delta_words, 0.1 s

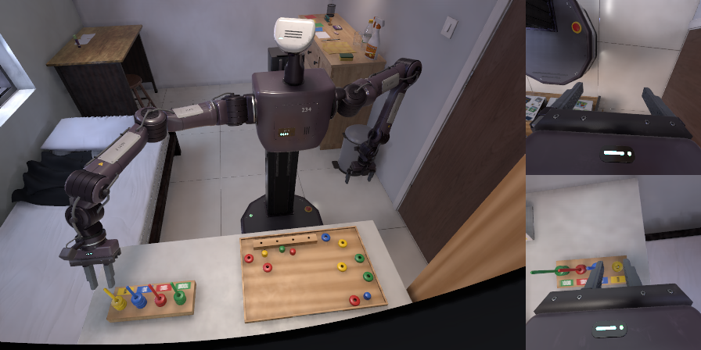R -452 746 320, 5 86 -50, -100 0 -9, 35. L 481 1052 990, 0 100 0, 99 0 12, 110. Base. Camera 1697, -1 71 70, 100 1 0

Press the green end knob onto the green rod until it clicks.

R right 32 up 26 away 11 tipaway 0
